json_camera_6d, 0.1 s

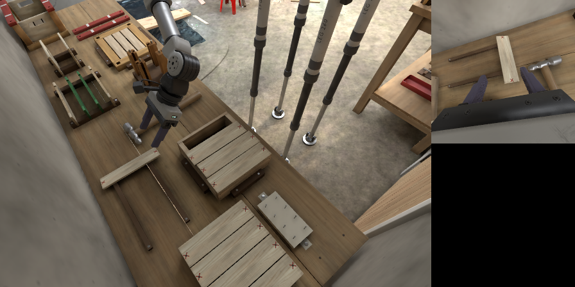R -193 -27 704, -50 75 43, -56 -66 50, 72. Base. Camera 686, -7 -54 -84
{"arm": {"position": [-0.193, -0.027, 0.704], "rotation": [-0.664, -0.010, -0.748, -0.555, -0.663, 0.502], "gripper": 0.072}, "base": [0.000, 0.000, 0.000]}

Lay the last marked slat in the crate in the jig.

{"arm": {"position": [-0.215, -0.021, 0.711], "rotation": [-0.660, -0.006, -0.751, -0.553, -0.673, 0.492], "gripper": 0.072}, "base": [0.000, 0.000, 0.000]}
